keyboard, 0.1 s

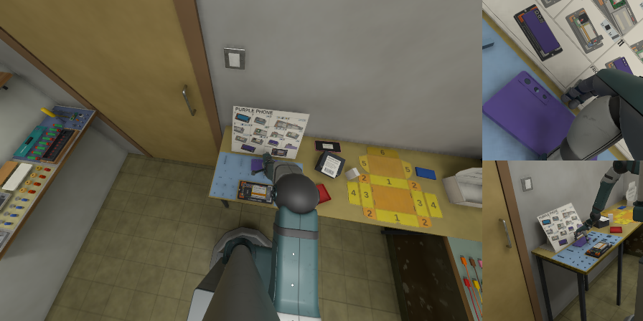R 141 887 366, 3 100 0, 8 0 100, 91, tips 15 -6 125, 21 100 125, 4 100 126. Base. Head 100 66. Camera 908, 0 91 41, 100 0 0

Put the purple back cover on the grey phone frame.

> f1 x1
